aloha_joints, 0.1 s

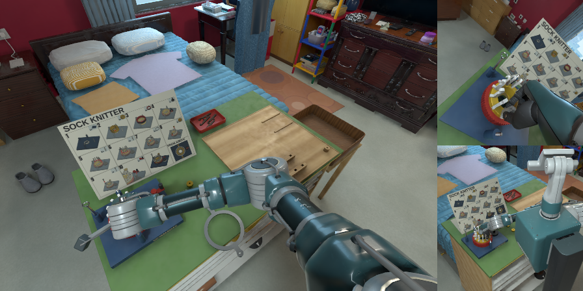R joints 56 13 -92 94 19 -72 75, 491 131 96, 3 -2 -100, 96 29 2, 0, tips 15 35 125, 16 56 126, 6 44 66, -10 42 59, -22 40 54. Torso joints 805. Base. Head -20 47. Camera 128 -29 745, 64 -23 -73, -34 -94 0
[0.982, 0.227, -1.610, 1.648, 0.327, -1.256, 1.315, 0.00, 0.015, 0.035, 0.125, 0.016, 0.056, 0.126, 0.006, 0.044, 0.066, -0.010, 0.042, 0.059, -0.022, 0.040, 0.054, 0.805, 0.000, 0.000, 0.000, -0.349, 0.821]

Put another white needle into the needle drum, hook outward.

[0.981, 0.227, -1.611, 1.645, 0.326, -1.255, 1.316, 0.02, 0.015, 0.034, 0.124, 0.016, 0.058, 0.125, 0.006, 0.045, 0.066, -0.010, 0.041, 0.059, -0.021, 0.040, 0.054, 0.804, 0.000, 0.000, 0.000, -0.349, 0.821]
